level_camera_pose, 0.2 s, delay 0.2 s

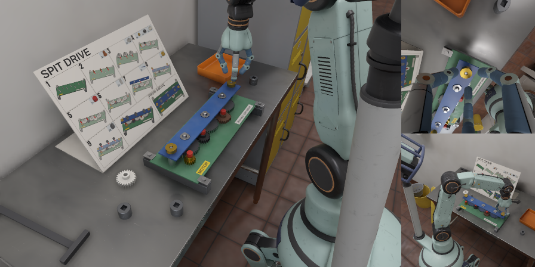R 112 509 864, 0 100 0, 82 -1 -57, 42, tips 0 -29 147, 25 15 146, -25 15 146. Base. Camera 1499, 1 67 75, 100 -1 0
R528627466500600500582499443042t500500500i500500500m500500500 B500500500

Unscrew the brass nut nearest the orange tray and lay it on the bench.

R527628465500600499573499432042
